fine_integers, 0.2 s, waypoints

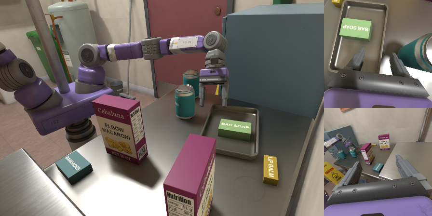R 373 -340 273, 78 61 -18, 62 -79 0, 94. L 665 316 60, 34 -47 -81, -89 -43 -12, 69. Camera 1036 -208 413, -68 54 -50, 65 75 -9
37290,-33952,27286,-20184,-6930,-16868,9400,66526,31645,5969,23381,-15360,8400,6876

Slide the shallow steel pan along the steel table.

37286,-33962,27287,-20185,-6930,-16869,9400,66232,31557,4967,23393,-15343,8398,2877
